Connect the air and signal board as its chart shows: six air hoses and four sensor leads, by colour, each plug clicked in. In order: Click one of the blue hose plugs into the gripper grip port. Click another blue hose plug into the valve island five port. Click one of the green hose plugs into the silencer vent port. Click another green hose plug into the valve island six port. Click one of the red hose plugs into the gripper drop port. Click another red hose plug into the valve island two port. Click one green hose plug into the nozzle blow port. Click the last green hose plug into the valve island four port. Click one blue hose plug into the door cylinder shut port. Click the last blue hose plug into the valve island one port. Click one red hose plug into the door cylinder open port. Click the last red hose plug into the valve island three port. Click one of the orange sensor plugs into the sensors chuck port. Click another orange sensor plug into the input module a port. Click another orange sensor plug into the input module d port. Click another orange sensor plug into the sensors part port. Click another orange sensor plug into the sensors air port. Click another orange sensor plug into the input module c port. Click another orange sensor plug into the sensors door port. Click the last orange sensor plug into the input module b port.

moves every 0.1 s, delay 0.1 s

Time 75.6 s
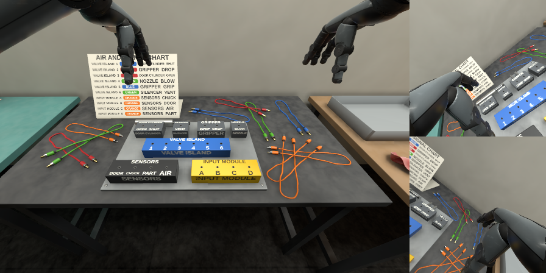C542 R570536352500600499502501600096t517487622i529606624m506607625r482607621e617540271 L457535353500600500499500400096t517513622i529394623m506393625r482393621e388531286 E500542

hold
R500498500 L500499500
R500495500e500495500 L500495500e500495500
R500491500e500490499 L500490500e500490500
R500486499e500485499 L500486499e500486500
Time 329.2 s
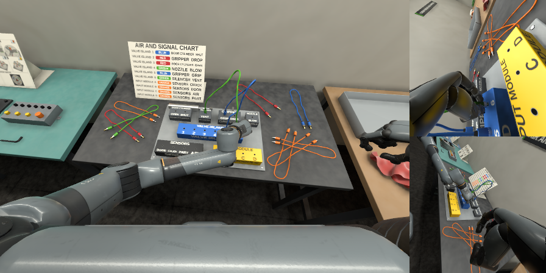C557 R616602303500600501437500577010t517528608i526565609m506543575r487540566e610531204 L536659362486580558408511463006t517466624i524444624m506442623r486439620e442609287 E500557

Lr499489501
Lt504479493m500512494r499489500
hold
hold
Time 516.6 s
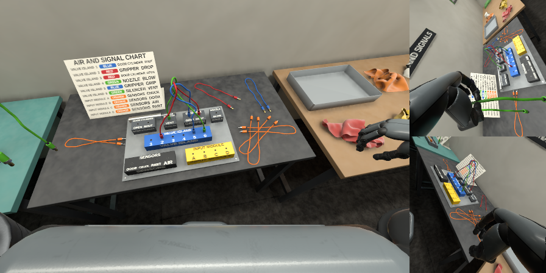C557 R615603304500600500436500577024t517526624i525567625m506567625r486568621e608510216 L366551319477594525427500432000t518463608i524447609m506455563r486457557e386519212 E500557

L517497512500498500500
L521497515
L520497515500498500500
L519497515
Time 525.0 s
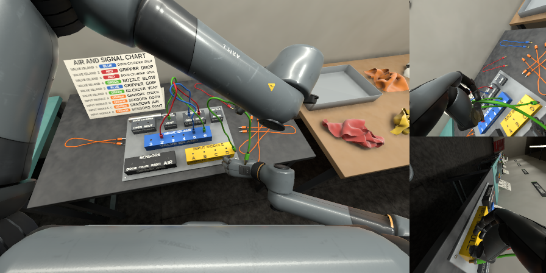C557 R529660320501574567400504497024t517526624i525567625m506567625r486568621e617586242 L521591337466594497509500400000t518463608i524447609m506455563r486457557e454513310 E500557

R500493512499500491500
R499491513499500492500
R498491514499501493500
R497491515499501494500
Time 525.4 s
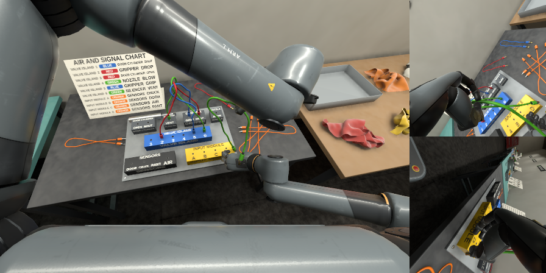C557 R530657326511575566402517497024t517526624i525567625m506567625r486568621e618582254 L521591337466594497509500400000t518463608i524447609m506455563r486457557e454513310 E500557

R498491514499500495500
R498492512499500496500
R499494509499500496500
R499497504
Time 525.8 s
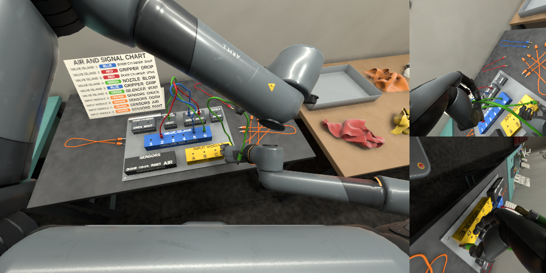C557 R529654331517575564403524497024t517526624i525567625m506567625r486568621e617580262 L521591337466594497509500400000t518463608i524447609m506455563r486457557e454513310 E500557

hold
hold
R500499500
hold
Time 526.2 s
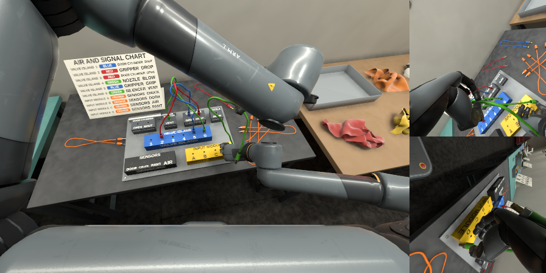C557 R529654332518575564403526497024t517526624i525567625m506567625r486568621e616579264 L521591337466594497509500400000t518463608i524447609m506455563r486457557e454513310 E500557

hold
hold
R500500501
hold
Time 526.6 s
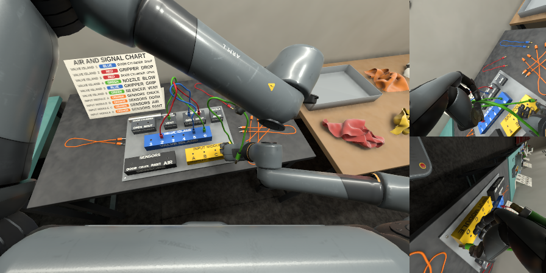C557 R529654332518575564403525497024t517526624i525567625m506567625r486568621e616579264 L521591337466594497509500400000t518463608i524447609m506455563r486457557e454513310 E500557

hold
hold
hold
hold
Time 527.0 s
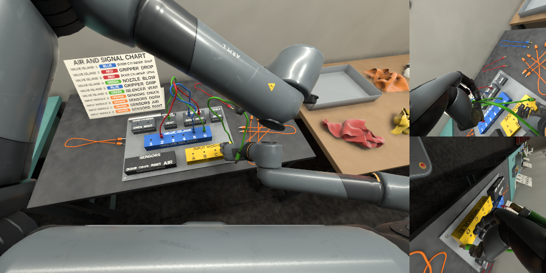C557 R529654332518575564403525497024t517526624i525567625m506567625r486568621e616579264 L521591337466594497509500400000t518463608i524447609m506455563r486457557e454513310 E500557

hold
hold
hold
hold
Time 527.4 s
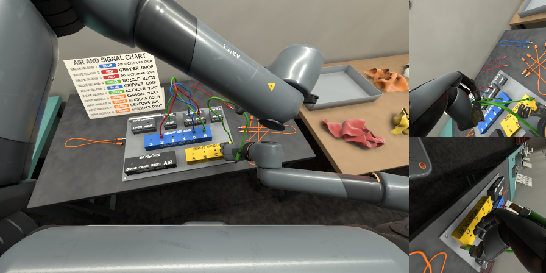C557 R529654332518575564403525497024t517526624i525567625m506567625r486568621e616579264 L521591337466594497509500400000t518463608i524447609m506455563r486457557e454513310 E500557

hold
hold
hold
hold
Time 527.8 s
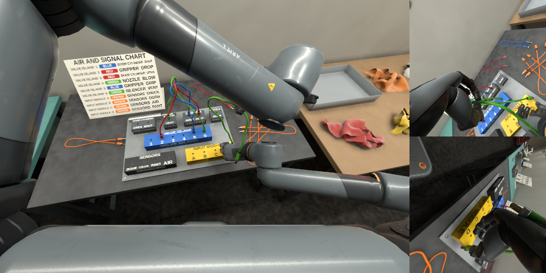C557 R529654332518575564403525497024t517526624i525567625m506567625r486568621e616579264 L521591337466594497509500400000t518463608i524447609m506455563r486457557e454513310 E500557

hold
hold
hold
hold
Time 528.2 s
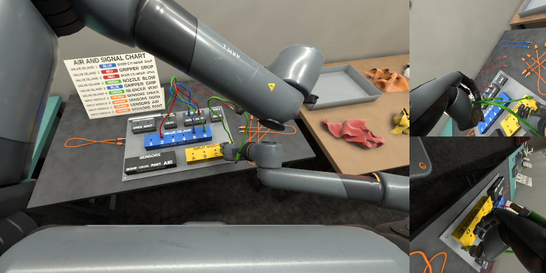C557 R529654332518575564403525497024t517526624i525567625m506567625r486568621e616579264 L521591337466594497509500400000t518463608i524447609m506455563r486457557e454513310 E500557

hold
hold
hold
hold
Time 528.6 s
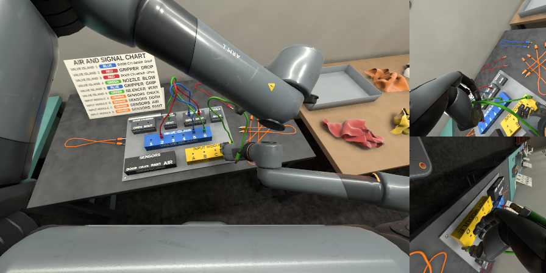C557 R529654332518575564403525497024t517526624i525567625m506567625r486568621e616579264 L521591337466594497509500400000t518463608i524447609m506455563r486457557e454513310 E500557

hold
hold
hold
hold
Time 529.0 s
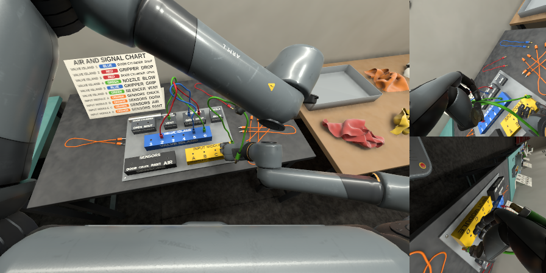C557 R529654332518575564403525497024t517526624i525567625m506567625r486568621e616579264 L521591337466594497509500400000t518463608i524447609m506455563r486457557e454513310 E500557

hold
hold
hold
hold
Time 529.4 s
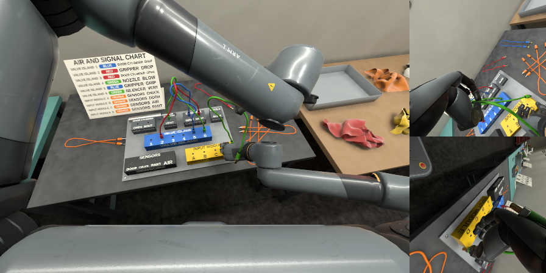C557 R529654332518575564403525497024t517526624i525567625m506567625r486568621e616579264 L521591337466594497509500400000t518463608i524447609m506455563r486457557e454513310 E500557

hold
hold
hold
hold
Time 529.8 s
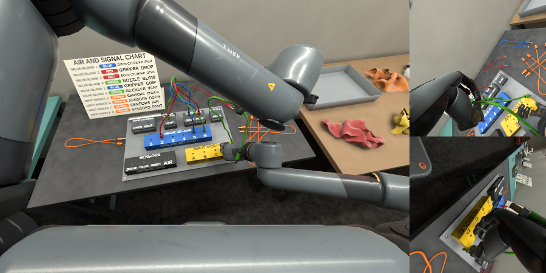C557 R529654332518575564403525497024t517526624i525567625m506567625r486568621e616579264 L521591337466594497509500400000t518463608i524447609m506455563r486457557e454513310 E500557

hold
hold
hold
hold
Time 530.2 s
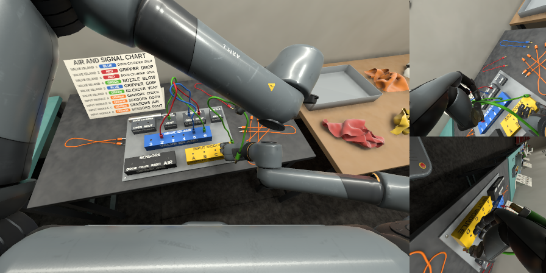C557 R529654332518575564403525497024t517526624i525567625m506567625r486568621e616579264 L521591337466594497509500400000t518463608i524447609m506455563r486457557e454513310 E500557

hold
hold
hold
hold
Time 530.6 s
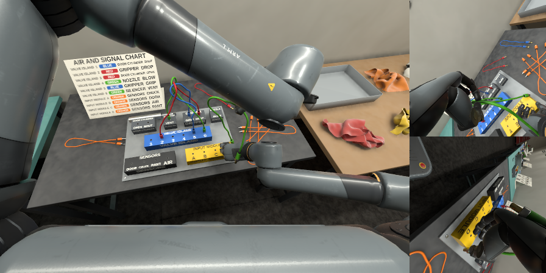C557 R529654332518575564403525497024t517526624i525567625m506567625r486568621e616579264 L521591337466594497509500400000t518463608i524447609m506455563r486457557e454513310 E500557

hold
hold
hold
hold
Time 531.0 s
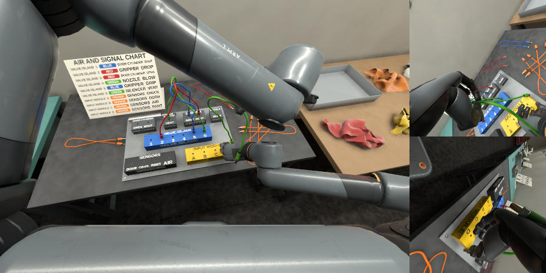C557 R529654332518575564403525497024t517526624i525567625m506567625r486568621e616579264 L521591337466594497509500400000t518463608i524447609m506455563r486457557e454513310 E500557

hold
hold
hold
hold
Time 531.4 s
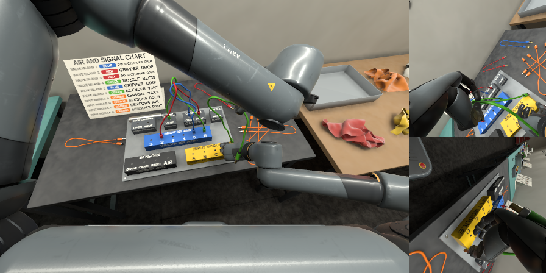C557 R529654332518575564403525497024t517526624i525567625m506567625r486568621e616579264 L521591337466594497509500400000t518463608i524447609m506455563r486457557e454513310 E500557

hold
hold
hold
hold
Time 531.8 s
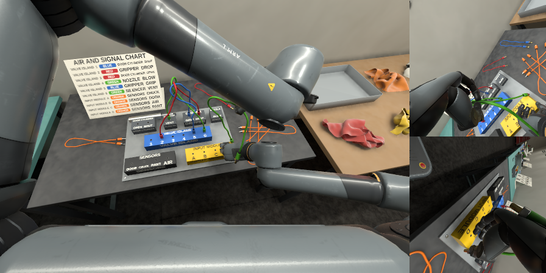C557 R529654332518575564403525497024t517526624i525567625m506567625r486568621e616579264 L521591337466594497509500400000t518463608i524447609m506455563r486457557e454513310 E500557

hold
hold
hold
hold
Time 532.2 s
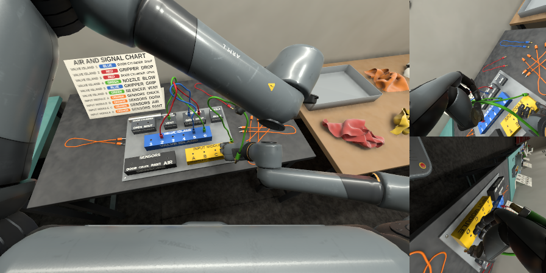C557 R529654332518575564403525497024t517526624i525567625m506567625r486568621e616579264 L521591337466594497509500400000t518463608i524447609m506455563r486457557e454513310 E500557

hold
hold
hold
hold
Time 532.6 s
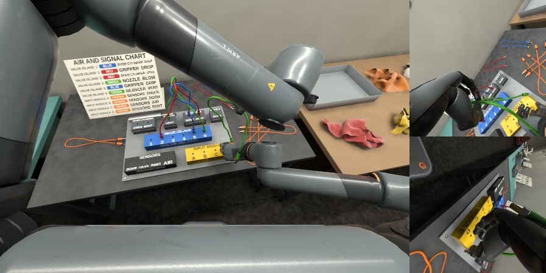C557 R529654332518575564403525497024t517526624i525567625m506567625r486568621e616579264 L521591337466594497509500400000t518463608i524447609m506455563r486457557e454513310 E500557

hold
hold
hold
hold
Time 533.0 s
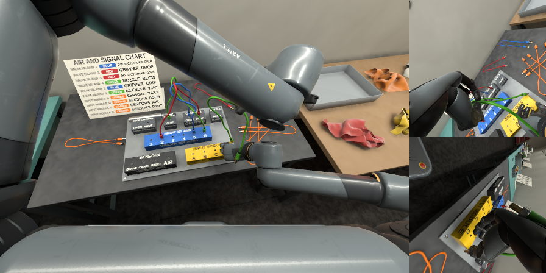C557 R529654332518575564403525497024t517526624i525567625m506567625r486568621e616579264 L521591337466594497509500400000t518463608i524447609m506455563r486457557e454513310 E500557

hold
hold
hold
hold
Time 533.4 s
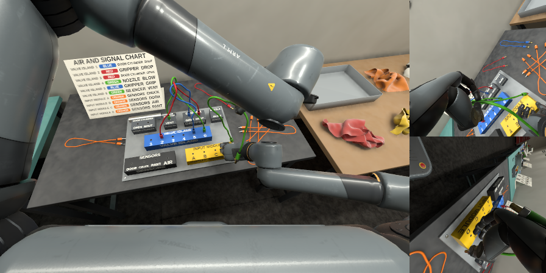C557 R529654332518575564403525497024t517526624i525567625m506567625r486568621e616579264 L521591337466594497509500400000t518463608i524447609m506455563r486457557e454513310 E500557

hold
hold
hold
hold
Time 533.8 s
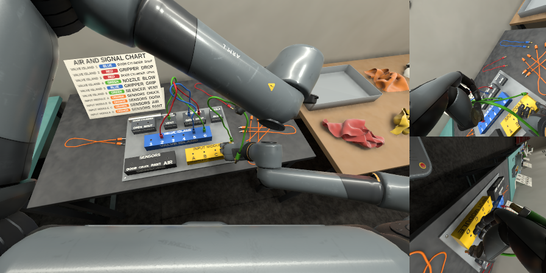C557 R529654332518575564403525497024t517526624i525567625m506567625r486568621e616579264 L521591337466594497509500400000t518463608i524447609m506455563r486457557e454513310 E500557

hold
hold
hold
hold
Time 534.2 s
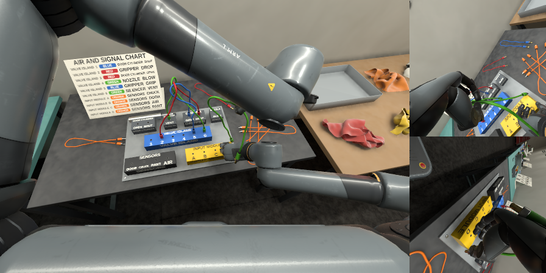C557 R529654332518575564403525497024t517526624i525567625m506567625r486568621e616579264 L521591337466594497509500400000t518463608i524447609m506455563r486457557e454513310 E500557

hold
hold
hold
hold
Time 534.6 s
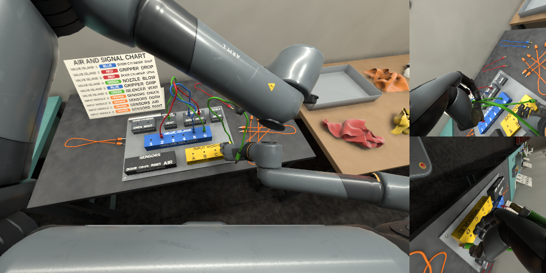C557 R529654332518575564403525497024t517526624i525567625m506567625r486568621e616579264 L521591337466594497509500400000t518463608i524447609m506455563r486457557e454513310 E500557

hold
hold
hold
hold
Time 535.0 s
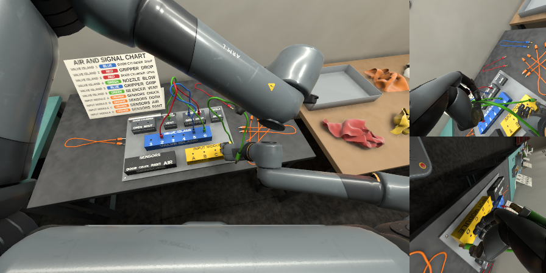C557 R529654332518575564403525497024t517526624i525567625m506567625r486568621e616579264 L521591337466594497509500400000t518463608i524447609m506455563r486457557e454513310 E500557

hold
hold
hold
hold
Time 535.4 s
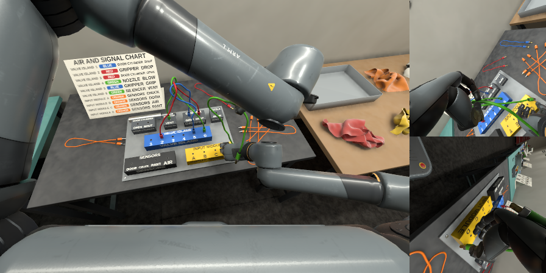C557 R529654332518575564403525497024t517526624i525567625m506567625r486568621e616579264 L521591337466594497509500400000t518463608i524447609m506455563r486457557e454513310 E500557

hold
hold
hold
hold
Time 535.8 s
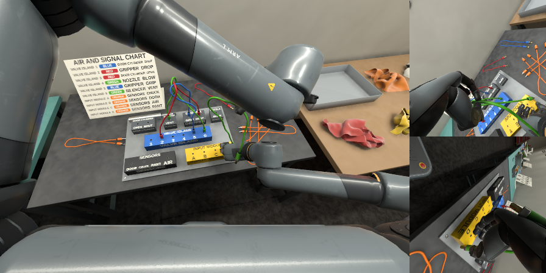C557 R529654332518575564403525497024t517526624i525567625m506567625r486568621e616579264 L521591337466594497509500400000t518463608i524447609m506455563r486457557e454513310 E500557

hold
hold
hold
hold
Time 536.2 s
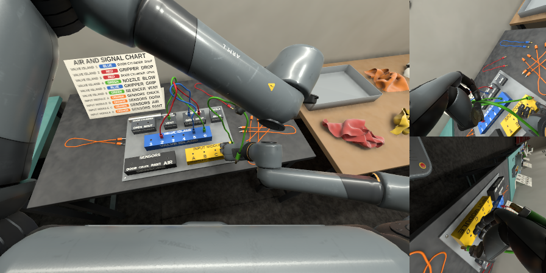C557 R529654332518575564403525497024t517526624i525567625m506567625r486568621e616579264 L521591337466594497509500400000t518463608i524447609m506455563r486457557e454513310 E500557

hold
hold
hold
hold
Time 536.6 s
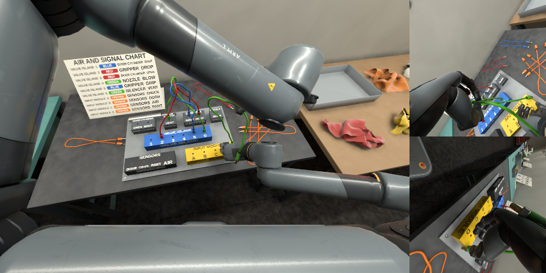C557 R529654332518575564403525497024t517526624i525567625m506567625r486568621e616579264 L521591337466594497509500400000t518463608i524447609m506455563r486457557e454513310 E500557

hold
hold
hold
hold
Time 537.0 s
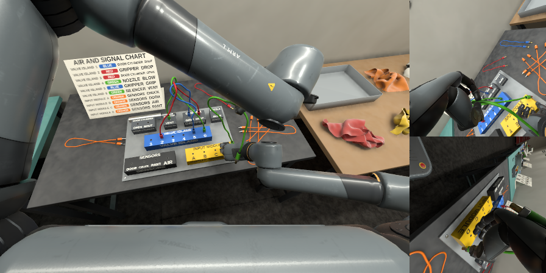C557 R529654332518575564403525497024t517526624i525567625m506567625r486568621e616579264 L521591337466594497509500400000t518463608i524447609m506455563r486457557e454513310 E500557

hold
hold
hold
hold
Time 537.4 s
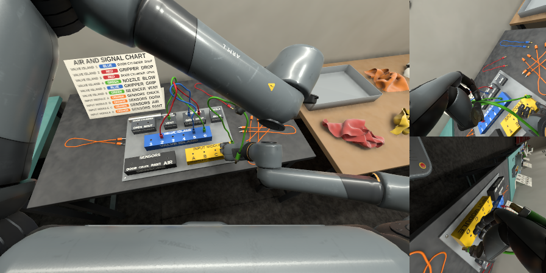C557 R529654332518575564403525497024t517526624i525567625m506567625r486568621e616579264 L521591337466594497509500400000t518463608i524447609m506455563r486457557e454513310 E500557

hold
hold
hold
hold
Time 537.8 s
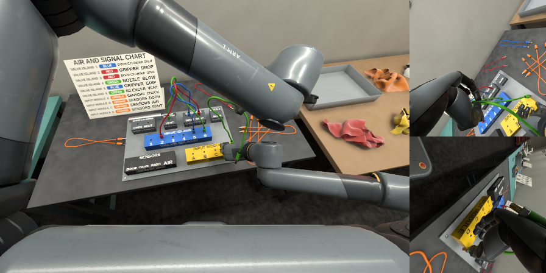C557 R529654332518575564403525497024t517526624i525567625m506567625r486568621e616579264 L521591337466594497509500400000t518463608i524447609m506455563r486457557e454513310 E500557

hold
hold
hold
hold
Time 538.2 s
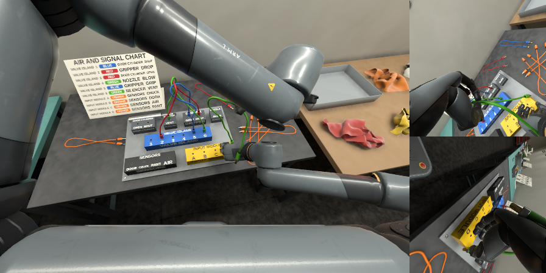C557 R529654332518575564403525497024t517526624i525567625m506567625r486568621e616579264 L521591337466594497509500400000t518463608i524447609m506455563r486457557e454513310 E500557

hold
hold
hold
hold
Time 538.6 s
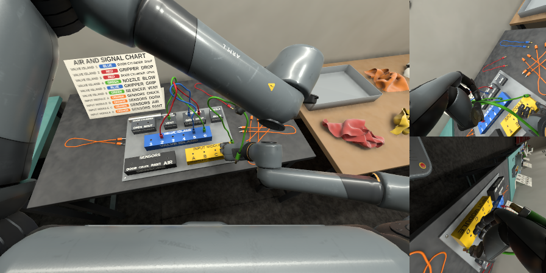C557 R529654332518575564403525497024t517526624i525567625m506567625r486568621e616579264 L521591337466594497509500400000t518463608i524447609m506455563r486457557e454513310 E500557

hold
hold
hold
hold
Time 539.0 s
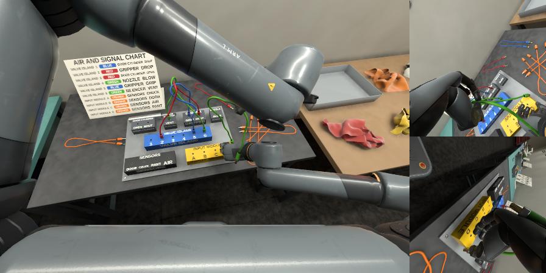C557 R529654332518575564403525497024t517526624i525567625m506567625r486568621e616579264 L521591337466594497509500400000t518463608i524447609m506455563r486457557e454513310 E500557

hold
hold
hold
hold
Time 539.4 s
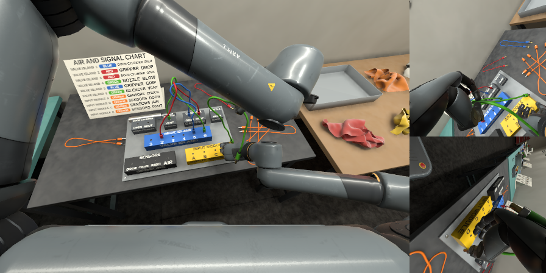C557 R529654332518575564403525497024t517526624i525567625m506567625r486568621e616579264 L521591337466594497509500400000t518463608i524447609m506455563r486457557e454513310 E500557

hold
hold
hold
hold
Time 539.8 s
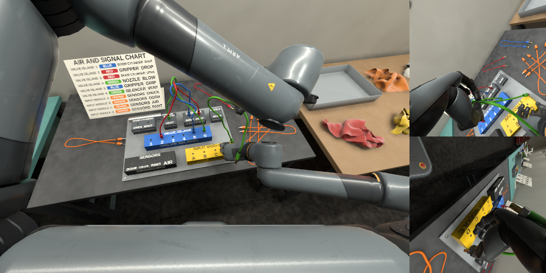C557 R529654332518575564403525497024t517526624i525567625m506567625r486568621e616579264 L521591337466594497509500400000t518463608i524447609m506455563r486457557e454513310 E500557

hold
hold
hold
hold
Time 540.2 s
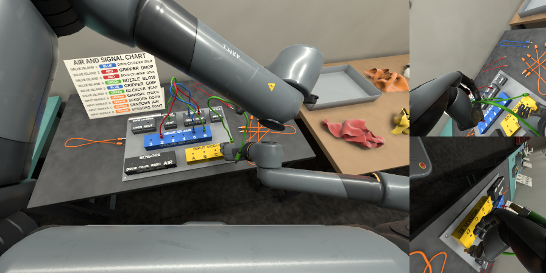C557 R529654332518575564403525497024t517526624i525567625m506567625r486568621e616579264 L521591337466594497509500400000t518463608i524447609m506455563r486457557e454513310 E500557

hold
hold
L503499497
L507499493
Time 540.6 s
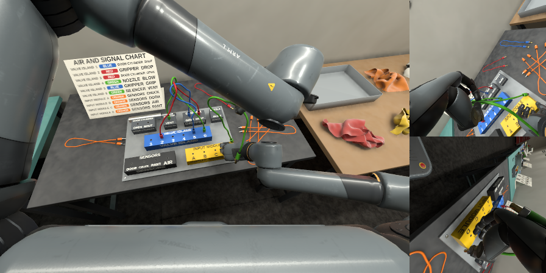C557 R529654332518575564403525497024t517526624i525567625m506567625r486568621e616579264 L521591337466594497509500400000t518463608i524447609m506455563r486457557e454513310 E500557

L508499492
L508498492
L509498493
L509498495
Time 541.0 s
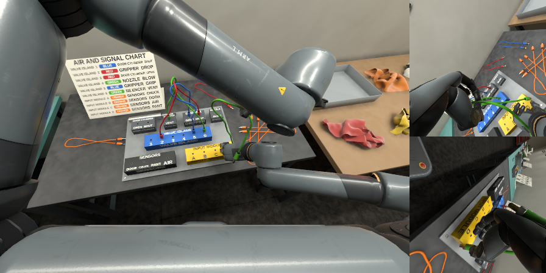C557 R529654332518575564403525497024t517526624i525567625m506567625r486568621e616579264 L524590334466594497509500400000t518463608i524447609m506455563r486457557e456513310 E500557

L510498497
L511498497
L511497498
L510497498
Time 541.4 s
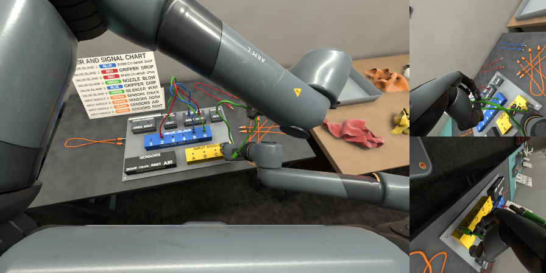C557 R529654332518575564403525497024t517526624i525567625m506567625r486568621e616579264 L529590332466594497509500400000t518463608i524447609m506455563r486457557e461513309 E500557

L508497498
L506498499
L503499500
L501499500
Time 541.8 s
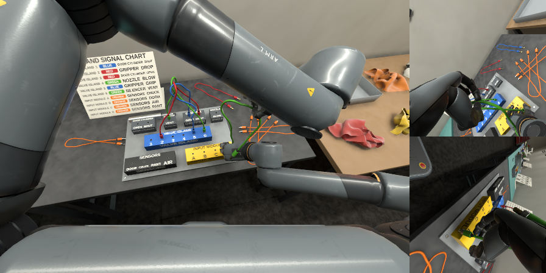C557 R529654332518575564403525497024t517526624i525567625m506567625r486568621e616579265 L532589332466594497509500400000t518463608i524447609m506455563r486457557e464514309 E500557

hold
hold
R499504499498500504500
R499508499495501508500
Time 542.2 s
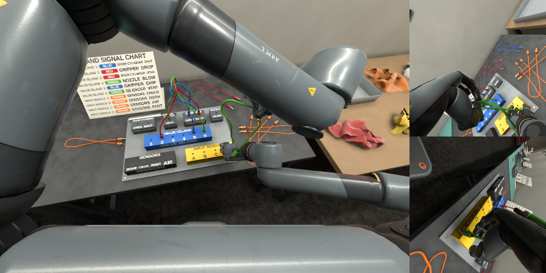C557 R529654332517575564403524497024t517526624i525567625m506567625r486568621e616579264 L532588332466594497509500400000t518463608i524447609m506455563r486457557e464514309 E500557

R499510499494501510500
R499510499494501510500
R499509499496501508500
R499506499497501506500
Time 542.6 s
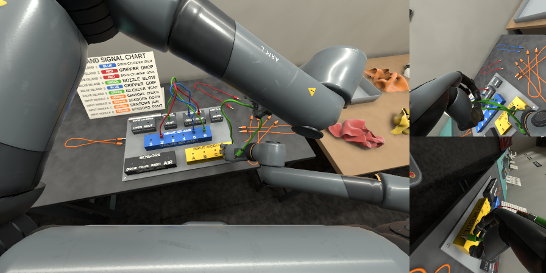C557 R528658332507582557401510497024t517526624i525567625m506567625r486568621e617579263 L532589332466594497509500400000t518463608i524447609m506455563r486457557e464514309 E500557

R499503499498500504500
hold
hold
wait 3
R500500499
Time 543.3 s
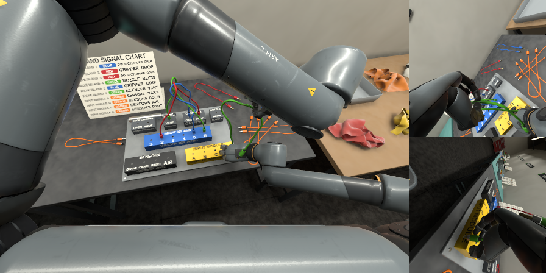C557 R528660331503583555400505497024t517526624i525567625m506567625r486568621e617579263 L532589332466594497509500400000t518463608i524447609m506455563r486457557e464514309 E500557

hold
hold
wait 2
Rt500505500i499494500m500494500r500495500
hold
